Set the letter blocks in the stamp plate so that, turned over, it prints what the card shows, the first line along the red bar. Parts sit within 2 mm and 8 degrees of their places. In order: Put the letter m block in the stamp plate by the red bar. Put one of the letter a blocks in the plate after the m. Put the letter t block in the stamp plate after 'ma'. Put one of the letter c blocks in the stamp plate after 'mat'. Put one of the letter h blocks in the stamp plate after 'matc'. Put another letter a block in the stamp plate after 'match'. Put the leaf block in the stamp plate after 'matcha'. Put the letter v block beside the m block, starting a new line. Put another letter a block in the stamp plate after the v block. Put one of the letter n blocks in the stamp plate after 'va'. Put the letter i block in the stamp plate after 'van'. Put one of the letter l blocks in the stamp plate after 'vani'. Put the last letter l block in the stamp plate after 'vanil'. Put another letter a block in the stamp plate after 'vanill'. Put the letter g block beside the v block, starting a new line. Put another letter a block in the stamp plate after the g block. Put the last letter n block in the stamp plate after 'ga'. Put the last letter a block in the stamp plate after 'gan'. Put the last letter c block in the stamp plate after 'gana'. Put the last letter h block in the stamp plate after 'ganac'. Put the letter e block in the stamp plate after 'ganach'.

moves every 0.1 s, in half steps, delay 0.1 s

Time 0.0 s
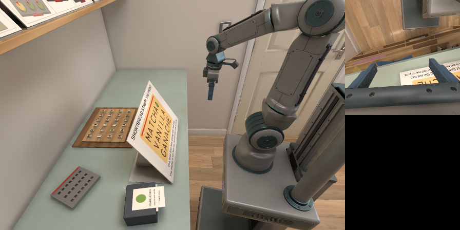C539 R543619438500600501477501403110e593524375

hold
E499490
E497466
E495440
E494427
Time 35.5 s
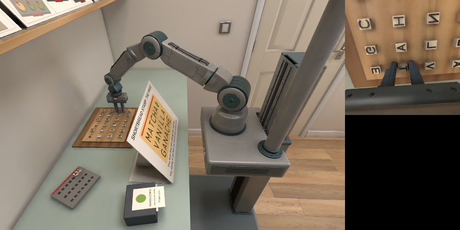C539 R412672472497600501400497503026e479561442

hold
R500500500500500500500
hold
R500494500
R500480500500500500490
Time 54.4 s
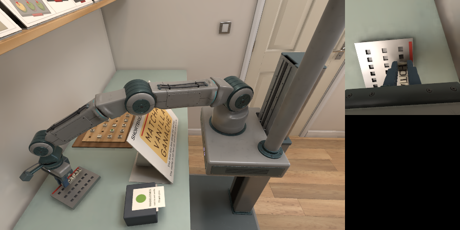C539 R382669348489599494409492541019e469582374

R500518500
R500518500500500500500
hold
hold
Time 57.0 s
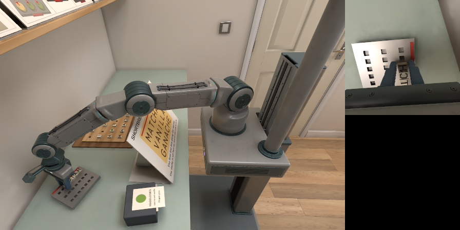C539 R382671348489599493409493541026e469581374

R510472534498472500500
R515476561498448498500
R522480583496426498500
R529482595494410498500
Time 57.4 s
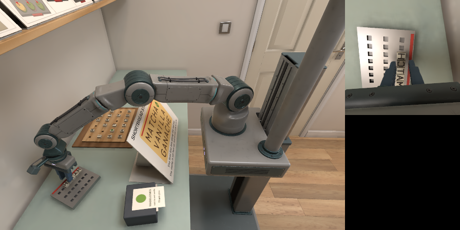C539 R385665360492599488400493506026e469571385

R531486605496404498500
R532490608496404498500
R534494610496404496500
R534496610498404494500
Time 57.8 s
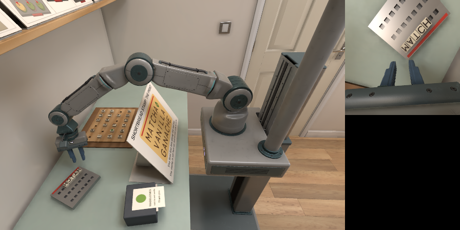C539 R391663380503599484415494447026e468566404

R534498612500404494500
R532498612500404496500
R532498614500404496500
R532500616502404496500
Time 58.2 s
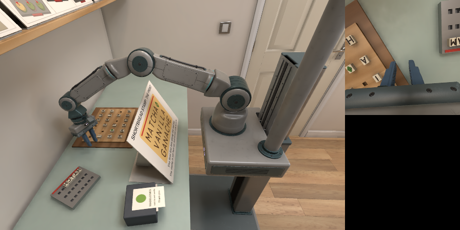C539 R399662405516598490471495404026e469567417

R530502615504404496500
R528502615504404496500e515492551
R528504617504404496500
R526506617504406498500
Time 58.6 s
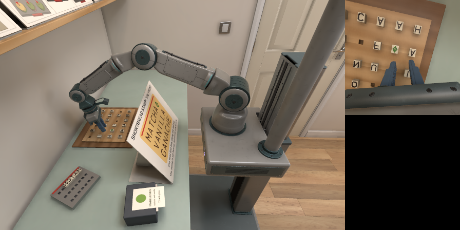C539 R406663433520598508549497413026e472565429

R524508613504406500500
R524510607506404500500
R519510593506404502500
R512512571504414502500
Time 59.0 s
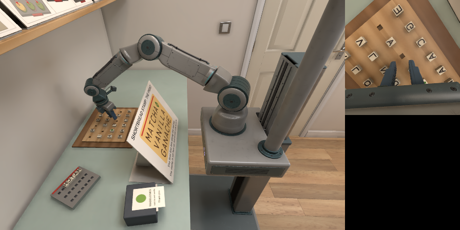C539 R411665456509597523594499466026e479559439

R506514548504440502500
R505514528502468500500
R503508512502486500500
hold
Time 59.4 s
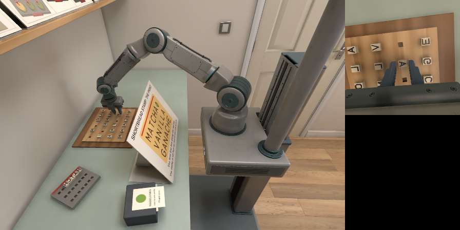C539 R412667463502596527600499496026e482558444

hold
hold
R498510500
R498520500
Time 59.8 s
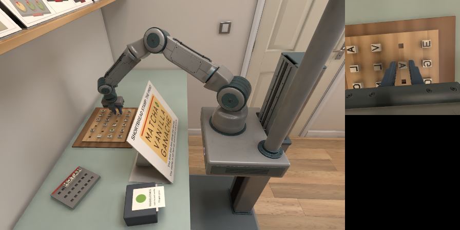C539 R412668463501596527600500496026e481558444

R500522500
R502518500
hold
R500502500
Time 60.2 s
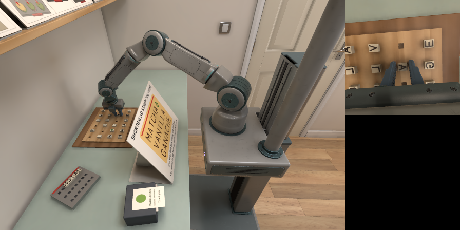C539 R412672463501596527600500496026e480561444

hold
hold
R500500500500502500486
hold
hold
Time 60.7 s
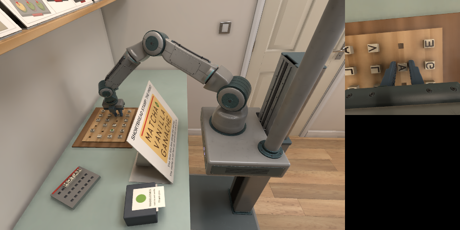C539 R412672463502596527600500495019e480561444

hold
R500492500
R500478500500500500490e510490507
R497468488500510500500e508486500
R494464468500532500500e495488478
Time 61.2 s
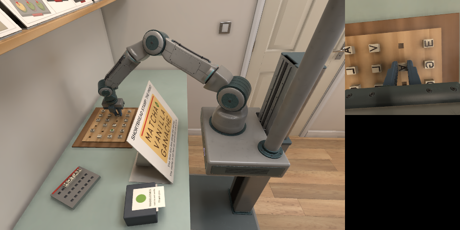C539 R412669463502596527600500495019e481559444

R487468439500558500500
R483474413500578498500
R478482395500590498500
R476486385500594498500
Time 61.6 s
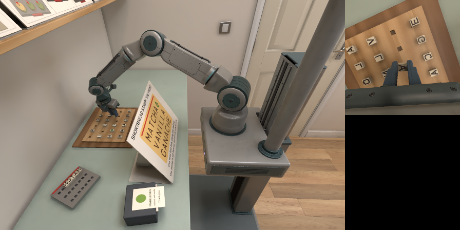C539 R408662445515596522582500442019e475561432

R474488379500596500500
R474490377498596500500
R472494377498596500500
R470496377500594498500
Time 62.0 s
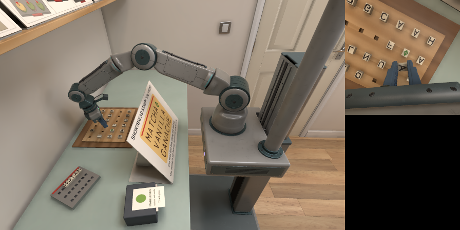C539 R402660419525597506523500403019e469569419

R470498377500594498500
R470498377500596500500
R468500378500596502500
R466500378500596502500
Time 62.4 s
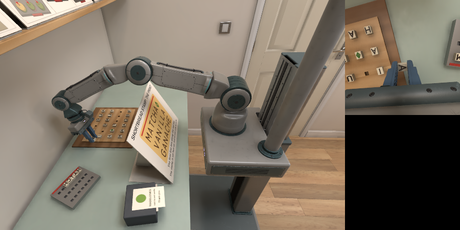C539 R395659392523597488454500411019e465576407

R464504378498596500500
R464504380498596500500e498510456
R464506384500596500500
R464508388500596502500
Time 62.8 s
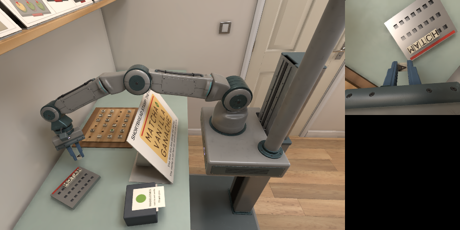C539 R389660369512596476411500455019e465579396

R467512398500596502500
R470514415500596500500
R475516439500580500500
R484518461502554502500
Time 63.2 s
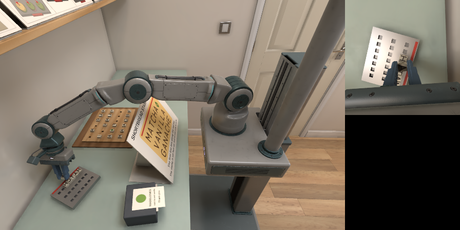C539 R382663348494597474403500523019e467580383

R491514480502528502500
R496506492500512502500
hold
hold
